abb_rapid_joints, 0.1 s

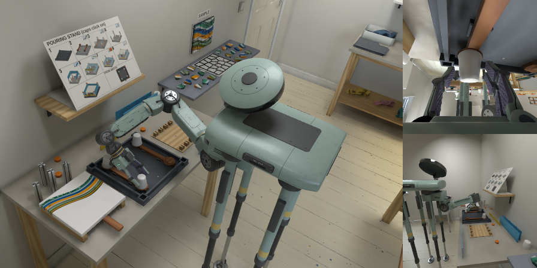R joints 21 109 -99 104 -34 97 63, 489 214 894, -67 -17 -72, 26 -97 -1, 64. Torso joints 610. Base. Camera -247 1093 2085, 36 -70 -62, -84 -53 11
MoveAbsJ [20.5,109.1,-98.8,103.9,-33.8,96.7,62.7], vmax, fine, tool0;
g_MoveTo 63.8;
Set_torso [609.6];
Set_base [0.0,0.0,0.0];

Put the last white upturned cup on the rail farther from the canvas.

MoveAbsJ [20.9,110.3,-97.3,103.5,-32.3,98.0,63.1], vmax, fine, tool0;
